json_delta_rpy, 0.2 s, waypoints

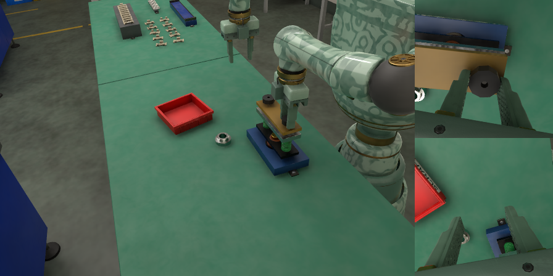R 378 -261 212, 0 0 -100, -99 12 0, 52. L 376 44 158, 1 0 -100, 14 99 0, 35. Base. Camera 774 669 687, -21 -75 -62, -94 33 -8

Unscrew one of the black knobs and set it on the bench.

{"right": {"position": {"x": -1.0, "y": 0.3, "z": 0.4}, "rotation": {"roll": 0.0, "pitch": -0.1, "yaw": 0.0}}, "left": {"position": {"x": -4.3, "y": 1.0, "z": 0.4}, "rotation": {"roll": 0.2, "pitch": 0.5, "yaw": 29.0}, "grip": 0.23}, "base": {"forward": 0.0, "left": -0.2, "turn_left": 0.0}}
